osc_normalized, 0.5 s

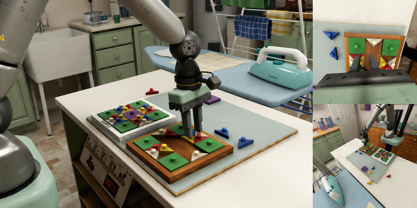R 495 -127 81, 1 -8 -100, -99 -14 0, 28. Base. Camera 35 -686 473, 49 78 -40, 83 -56 -7

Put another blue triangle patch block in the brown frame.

[0.615, -0.302, -0.061, 0.101, 0.014, -0.213, 0.49, 0.000, 0.000, 0.000]
